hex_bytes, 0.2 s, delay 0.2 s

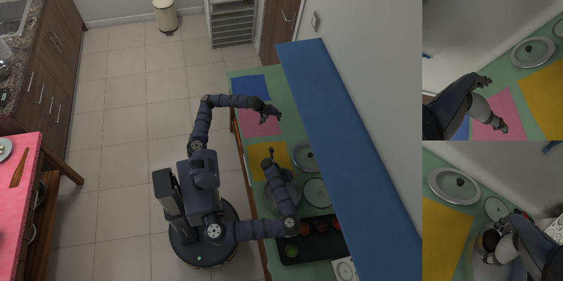R 313 1504 618, 0 100 0, 99 0 -11, 38, tips 16 10 125, 15 80 125, 6 45 63, -11 43 56, -22 42 51. L 264 1425 954, 0 100 0, -97 0 -23, 96, tips 15 12 123, 21 -106 124, 4 -106 125, -13 -107 122, -28 -104 102. Base. Camera 2378, -5 86 50, 100 6 0

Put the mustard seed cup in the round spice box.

7F77F983D800800800C3E7F07FF800800800800800800800800800800800800800800800800800800800000800800800800800800800800800800800800800800800800800800
